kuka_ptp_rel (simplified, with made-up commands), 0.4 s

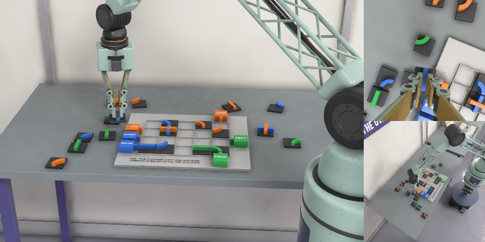R joints 39 50 89 0 39 36, 714 -552 87, 2 -1 -100, -97 -26 -2, 11. Torso joints 164. Base. Camera 355 1166 926, 7 -89 -45, -100 -8 0

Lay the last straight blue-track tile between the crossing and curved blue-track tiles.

PTP_REL {A1 1.83, A2 -5.21, A3 13.60, A4 0.14, A5 -8.72, A6 4.74}
GRIP(0.0)
